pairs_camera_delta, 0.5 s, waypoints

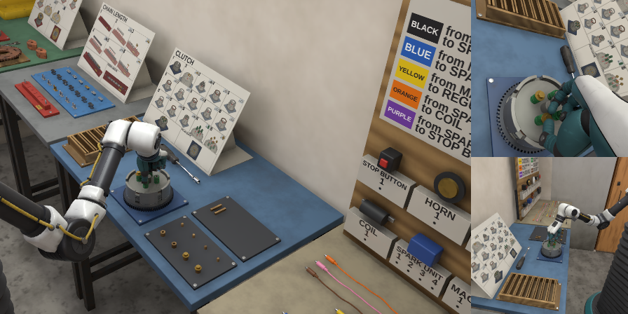R -257 66 1461, -8 86 50, 1 -50 86, 1, tips 17 35 106, 19 59 108, 7 44 66, -10 41 58, -21 40 53. Base. Camera 1852, 7 -82 -57

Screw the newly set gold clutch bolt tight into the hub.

position x=-2 y=+1 z=-2 rotation rx=-4.9 ry=+53.8 rz=+36.6 grip=-1 thumb thumb_x=+1 thumb_y=+9 thumb_z=-5 index index_x=+1 index_y=-11 index_z=-6 middle middle_x=+0 middle_y=+1 middle_z=-4 ring ring_x=-1 ring_y=+2 ring_z=-2 little little_x=+0 little_y=+1 little_z=-2 | base forward=+0 left=+0 turn_left=+0.0
